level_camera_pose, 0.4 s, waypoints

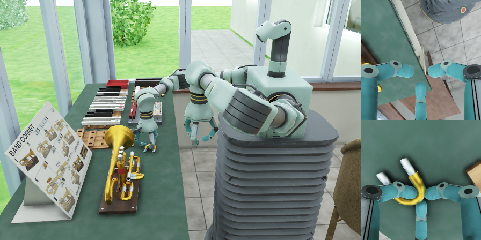R -146 735 1263, 4 100 -6, -45 7 89, 14, tips 0 -16 132, 12 8 131, -12 8 131. L 63 518 928, 0 100 0, 98 0 20, 26, tips 0 21 133, 18 -10 133, -18 -10 133. Base. Camera 735, 0 43 90, 100 0 0
R463684566504600494455507589014t500500500i500500500m500500500 L516630482500600500598500520026t500500500i500500500m500500500 B500500500

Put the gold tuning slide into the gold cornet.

R464682566503600494455507589000t500504498i498496498m502497500 L516630482500600500598500520025
